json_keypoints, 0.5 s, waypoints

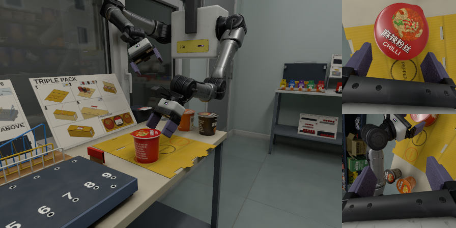R 558 50 312, 25 65 -72, 45 -74 -51, 94. L 679 189 100, 57 -23 -79, -38 -93 0, 94. Base. Camera 1228 600 321, -81 -53 -24, -55 84 0
{"right": {"points": [527.7, -27.8, 398.6, 532.4, 92.0, 341.4, 583.7, 8.1, 283.6]}, "left": {"points": [611.2, 215.9, 195.4, 657.7, 136.1, 100.1, 700.4, 241.3, 100.5]}, "base": [0.0, 0.0, 0.000]}

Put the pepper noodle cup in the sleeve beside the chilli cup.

{"right": {"points": [527.8, -27.6, 398.1, 532.6, 92.3, 340.9, 583.9, 8.4, 283.2]}, "left": {"points": [518.3, 242.6, 236.1, 555.3, 158.5, 140.1, 608.9, 259.1, 140.4]}, "base": [-0.4, 0.0, 0.000]}
